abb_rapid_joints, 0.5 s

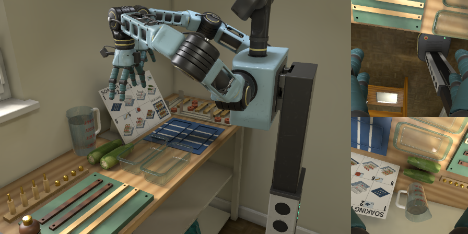R joints 119 1 -103 50 -61 100 128, 532 -7 429, 0 -1 -100, -18 98 -1, 112, tips 19 -90 117, 19 89 117, -19 89 117, -19 -89 117. L joints -4 125 27 104 129 -99 117, 385 340 465, 0 0 -100, 0 -100 0, 112, tips 19 66 131, 19 -66 131, -19 -66 131, -19 66 131. Torso joints 827. Base. Camera -187 1199 824, 39 -82 -41, -91 -42 -2
T_ROB_R: MoveAbsJ [119.2,0.7,-102.7,49.7,-60.6,100.1,127.8], vmax, fine, tool0;
T_ROB_R: g_MoveTo 111.7;
T_ROB_R: Set_thumb [18.6,-90.1,116.8];
T_ROB_R: Set_index [18.6,89.4,117.1];
T_ROB_R: Set_middle [-18.6,89.4,117.1];
T_ROB_R: Set_ring [-18.6,-89.4,117.1];
T_ROB_L: MoveAbsJ [-3.8,124.7,26.6,104.0,129.4,-99.2,117.0], vmax, fine, tool0;
T_ROB_L: g_MoveTo 111.7;
T_ROB_L: Set_thumb [18.6,66.1,131.0];
T_ROB_L: Set_index [18.6,-66.1,131.0];
T_ROB_L: Set_middle [-18.6,-66.1,131.0];
T_ROB_L: Set_ring [-18.6,66.1,131.0];
Set_torso [827.3];
Set_base [0.0,0.0,0.0];

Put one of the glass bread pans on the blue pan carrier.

T_ROB_R: MoveAbsJ [112.7,7.4,-103.1,76.5,-66.0,86.0,120.8], vmax, fine, tool0;
T_ROB_R: Set_thumb [18.6,-82.2,122.1];
T_ROB_R: Set_index [18.6,76.8,125.1];
T_ROB_R: Set_middle [-18.6,76.8,125.1];
T_ROB_R: Set_ring [-18.6,-76.8,125.1];
T_ROB_L: MoveAbsJ [-3.8,124.7,26.6,104.0,129.4,-99.2,116.9], vmax, fine, tool0;
